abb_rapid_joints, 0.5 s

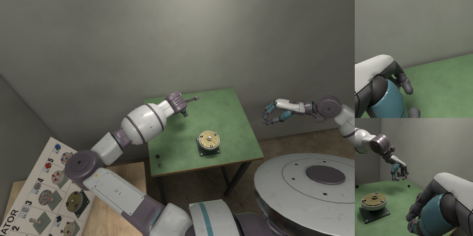R joints 50 76 -21 126 108 -46 -3, 565 -222 185, -8 50 -86, 75 60 28, 0, tips 20 51 153, 30 65 155, 5 64 154. L joints 101 53 -78 113 50 -70 83, 760 160 90, 1 -28 -96, -97 -24 5, 17, tips 24 -32 133, 25 -84 135, 9 -55 92. Torso joints 428. Base. Camera 45 285 1029, 58 -8 -81, -13 -99 0
T_ROB_R: MoveAbsJ [50.5,76.1,-21.5,125.9,107.9,-45.7,-2.7], vmax, fine, tool0;
T_ROB_R: g_MoveTo 0.0;
T_ROB_R: Set_thumb [20.3,51.0,152.5];
T_ROB_R: Set_index [30.4,65.2,154.6];
T_ROB_R: Set_middle [5.5,63.7,154.3];
T_ROB_L: MoveAbsJ [100.7,52.8,-77.9,112.7,49.9,-69.7,82.9], vmax, fine, tool0;
T_ROB_L: g_MoveTo 16.8;
T_ROB_L: Set_thumb [24.4,-32.2,133.1];
T_ROB_L: Set_index [25.4,-84.1,135.2];
T_ROB_L: Set_middle [9.0,-54.6,92.3];
Set_torso [428.5];
Set_base [0.0,0.0,0.0];

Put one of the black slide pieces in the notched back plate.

T_ROB_R: MoveAbsJ [50.4,76.1,-21.5,125.9,108.0,-45.6,-2.8], vmax, fine, tool0;
T_ROB_R: Set_thumb [21.3,53.1,151.5];
T_ROB_R: Set_index [30.1,63.4,154.3];
T_ROB_R: Set_middle [6.0,62.8,153.7];
T_ROB_L: MoveAbsJ [97.3,47.6,-77.1,101.4,39.9,-70.1,99.2], vmax, fine, tool0;
T_ROB_L: g_MoveTo 16.7;
T_ROB_L: Set_thumb [24.4,-32.4,133.1];
T_ROB_L: Set_index [25.4,-84.8,135.2];
T_ROB_L: Set_middle [9.0,-54.6,92.4];
Set_base [0.0,0.1,0.0];
